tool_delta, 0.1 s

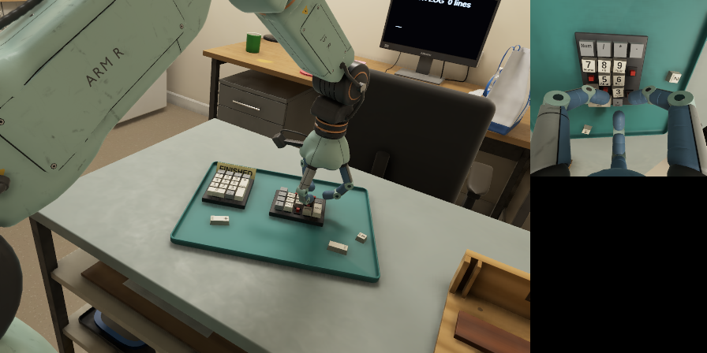R 156 430 678, 1 100 5, 62 -5 78, 28, tips 0 -23 133, 19 12 133, -18 11 132. Base. Camera 468, 6 50 86, 99 -12 0

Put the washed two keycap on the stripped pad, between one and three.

R507506496501500522501t500500500i500500500m499500500 B500500500
